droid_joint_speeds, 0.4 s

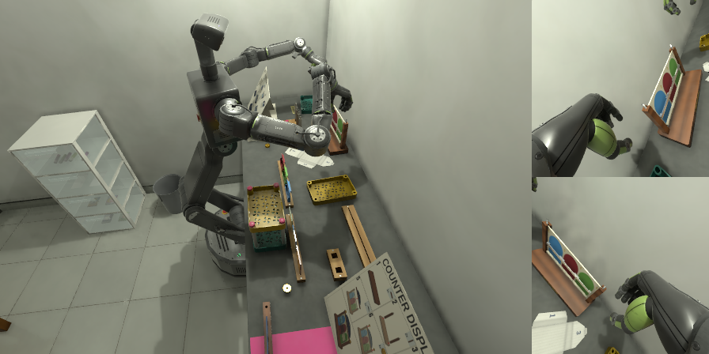R joints 76 41 -57 109 55 -94 51, 528 -166 293, 2 0 -100, 100 7 2, 26, tips 15 26 124, 21 67 125, 3 67 125, -12 68 122, -27 70 109. L joints 84 39 -74 50 117 -60 -53, 672 240 247, 16 -21 -96, -57 78 -26, 22, tips 15 -21 125, 15 -73 125, 6 -44 74, -10 -40 66, -21 -39 60. Torso joints 449. Base. Camera -91 -1082 925, 19 70 -69, 94 -34 -8

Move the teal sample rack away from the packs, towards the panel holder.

[0.00, 0.08, 0.05, 0.05, 0.07, -0.01, -0.05, 0.73, 0.000, 0.000, 0.000, 0.000, 0.000, 0.000, 0.000, 0.000, 0.000, 0.000, 0.000, 0.000, 0.000, 0.000, 0.000, 0.00, 0.00, 0.00, 0.00, 0.00, 0.00, 0.00, 0.77, 0.000, 0.000, 0.000, 0.000, 0.000, 0.000, 0.000, 0.000, 0.000, 0.000, 0.000, 0.000, 0.000, 0.000, 0.000, 0.000, 0.000, 0.000, 0.000]
